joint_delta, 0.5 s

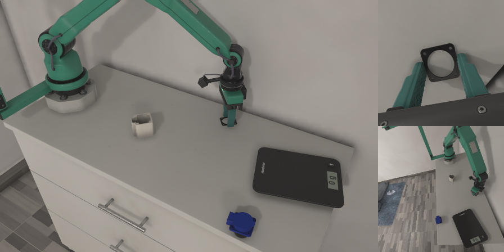R joints -17 48 81 51 -23, 529 164 12, 0 0 -100, -64 77 0, 42. Camera 877 -633 679, -41 66 -63, 85 52 -1

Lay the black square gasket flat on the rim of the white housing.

R500500500500500494
